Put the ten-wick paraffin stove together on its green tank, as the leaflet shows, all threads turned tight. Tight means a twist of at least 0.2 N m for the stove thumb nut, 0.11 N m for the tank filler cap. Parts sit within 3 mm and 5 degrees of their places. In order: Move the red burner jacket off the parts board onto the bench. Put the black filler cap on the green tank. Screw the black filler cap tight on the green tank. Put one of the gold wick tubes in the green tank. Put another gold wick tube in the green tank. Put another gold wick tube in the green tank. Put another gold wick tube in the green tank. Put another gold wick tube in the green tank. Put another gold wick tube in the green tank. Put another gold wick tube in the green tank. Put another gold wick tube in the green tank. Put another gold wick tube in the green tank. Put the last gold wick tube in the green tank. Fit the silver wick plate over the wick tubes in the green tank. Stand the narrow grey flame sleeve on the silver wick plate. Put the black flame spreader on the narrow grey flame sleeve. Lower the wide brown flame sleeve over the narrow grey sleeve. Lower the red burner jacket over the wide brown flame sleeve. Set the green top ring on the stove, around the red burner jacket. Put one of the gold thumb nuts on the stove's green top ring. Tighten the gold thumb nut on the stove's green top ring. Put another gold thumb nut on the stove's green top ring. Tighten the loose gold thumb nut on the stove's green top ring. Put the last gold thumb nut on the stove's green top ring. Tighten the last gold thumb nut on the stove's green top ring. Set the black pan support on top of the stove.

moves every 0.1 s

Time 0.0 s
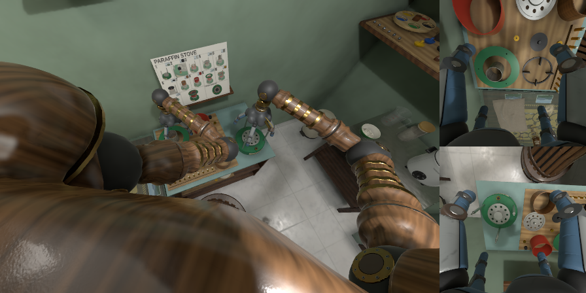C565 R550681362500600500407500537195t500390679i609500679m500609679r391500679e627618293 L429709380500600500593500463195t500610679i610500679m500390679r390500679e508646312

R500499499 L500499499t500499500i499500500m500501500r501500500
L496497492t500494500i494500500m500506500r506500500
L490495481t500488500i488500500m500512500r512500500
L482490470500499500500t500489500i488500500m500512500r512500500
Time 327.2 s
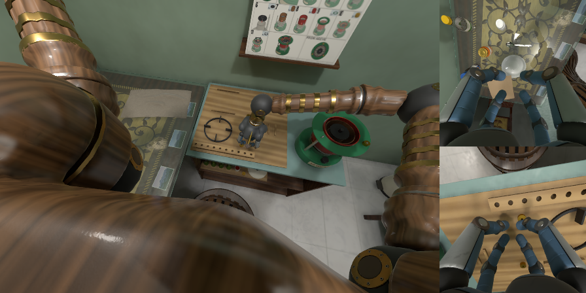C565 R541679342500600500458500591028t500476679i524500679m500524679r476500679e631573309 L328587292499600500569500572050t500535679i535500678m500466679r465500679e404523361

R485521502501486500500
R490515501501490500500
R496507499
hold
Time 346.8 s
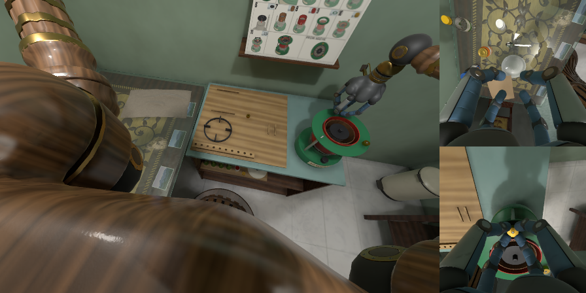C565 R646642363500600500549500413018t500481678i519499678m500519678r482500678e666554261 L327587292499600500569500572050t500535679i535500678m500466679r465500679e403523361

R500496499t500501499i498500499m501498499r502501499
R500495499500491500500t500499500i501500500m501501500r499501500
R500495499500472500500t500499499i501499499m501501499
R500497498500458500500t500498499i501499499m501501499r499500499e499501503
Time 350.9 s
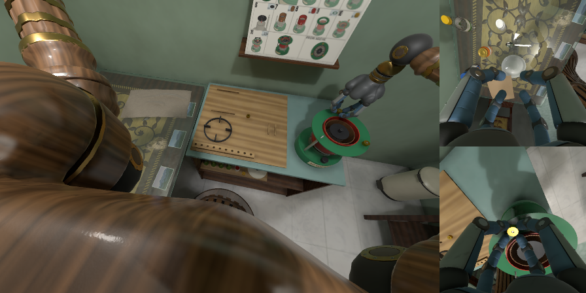C565 R647641363500600500500500400028t500477679i524500679m500524679r476500678e667561260 L328587292499600500569500572050t500535679i535500678m500466679r465500679e403522361

R500499499500538500500t500504500i495500500m500496500r504500500
R500499498500546499500t500499500i495500500m500496500
R500500498500547500500i499500500m500496501r504500501e499500503
R500500499500546500500m500495500r499499500
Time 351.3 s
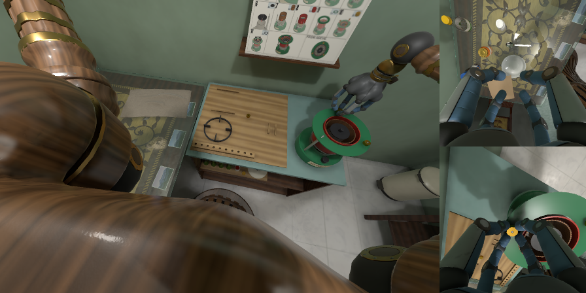C565 R646641362500600500441500420024t500477679i521499680m500520679r479501679e667560261 L327586292499600500569500572050t500535679i535500678m500466679r465500679e403522361

R500500499500546500500t500505498i493501496m500495497r505499497e499499502
R500501499500547500500t500514493i479501489m500482489r518499489
R501499499500547500500t500522488i468501480m500471480r530499481e499501503
R501499499500547500500t500524485i466501476m499467476r534499477
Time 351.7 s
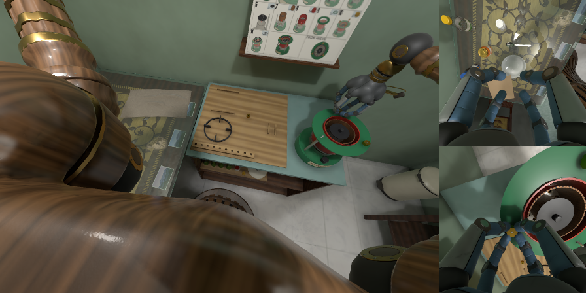C565 R646641363500600499402500478019t500480678i518500678m501518678r480501678e667560261 L328586292499600500569500572050t500535679i535500678m500466679r465500679e403522361

R501499499500547500500e499497502
R501498498500547500500t500522486
R500498498500547500500r532498478
R501498498500547500500e499499503
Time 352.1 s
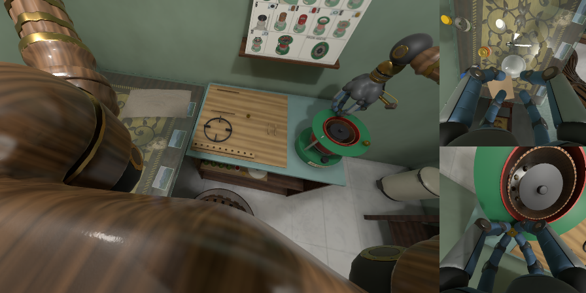C565 R646641362500600500412500548018t500480678i518500678m501518678r480502678e667560260 L328587292499600500569500572050t500535679i535500678m500466679r465500679e403522361

R501498498500547500500
R501498498500547500500e499500503
R501498498500547500500
R501499498500547500500e499497502
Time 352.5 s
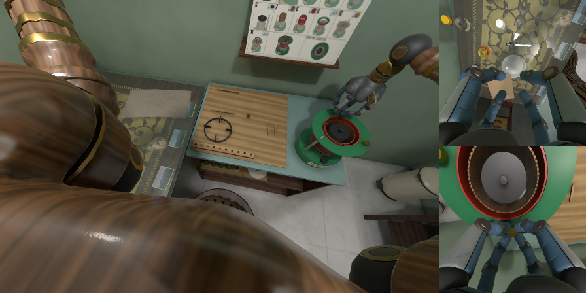C565 R646642363500600500466500594018t500481678i518500678m501518678r480502678e667560260 L327587292499600500569500572050t500535679i535500678m500466679r465500679e403522361

R501499498500547500500
R501498498500546500500
R501498497500546500500e499497503
R500499497500547500500m497467477
